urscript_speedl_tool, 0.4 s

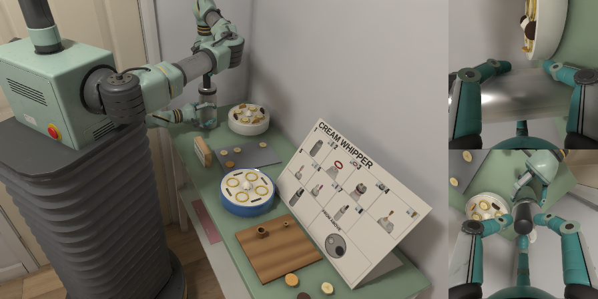R -67 534 1188, 0 100 0, -58 0 82, 37, tips 0 -27 146, 23 14 147, -23 13 146. L -50 725 1192, 87 10 48, 17 86 -49, 77, tips 0 42 145, 30 -12 144, -55 -36 146. Base. Camera 813, 1 62 78, 100 -1 0

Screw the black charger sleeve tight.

speedl(in_tool([0.000, 0.001, 0.002, 0.00, -0.01, -1.92]), a=5) # right
rq_move(186) # right
set_thumb([0.000, 0.000, 0.000]) # right
set_index([0.000, 0.000, 0.000]) # right
set_middle([0.000, 0.000, 0.000]) # right
speedl(in_tool([0.000, 0.000, 0.000, 0.00, 0.00, 0.00]), a=5) # left
rq_move(143) # left
set_thumb([0.000, 0.000, 0.000]) # left
set_index([0.000, 0.000, 0.000]) # left
set_middle([0.000, 0.000, 0.000]) # left
set_base([0.000, 0.000, 0.000])
